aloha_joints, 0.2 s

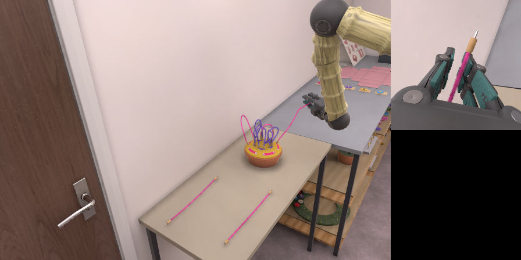R joints 113 -7 -23 123 35 83 -80, 697 -515 247, 76 -65 3, -14 -20 -97, 17. Torso joints 742. Base. Camera 282 865 847, 56 -68 -48, -79 -61 -8
[1.971, -0.124, -0.406, 2.141, 0.608, 1.454, -1.403, 0.15, 0.742, 0.000, 0.000, 0.000]

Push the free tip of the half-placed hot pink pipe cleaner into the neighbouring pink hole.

[1.969, -0.131, -0.398, 2.155, 0.617, 1.466, -1.399, 0.15, 0.742, 0.000, 0.000, 0.000]
